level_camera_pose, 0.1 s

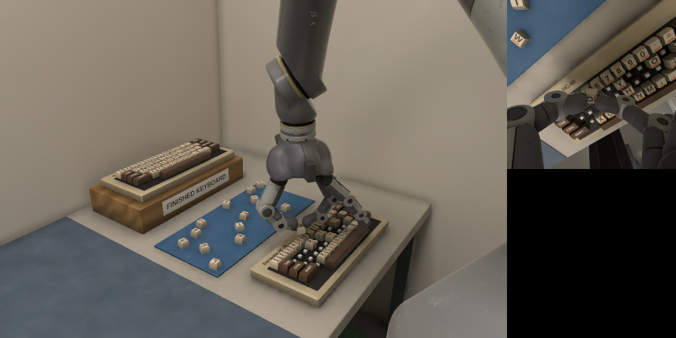R 85 431 708, 6 100 2, 97 -7 23, 8, tips 0 -18 158, 30 113 166, 0 14 160, -30 113 166. Camera 497, 0 41 91, 100 0 0
R521608427506600502597493523008t500500500i500500500m500500500r500500500

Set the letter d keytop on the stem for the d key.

R524608423507600498599493485000t500501500m500497498
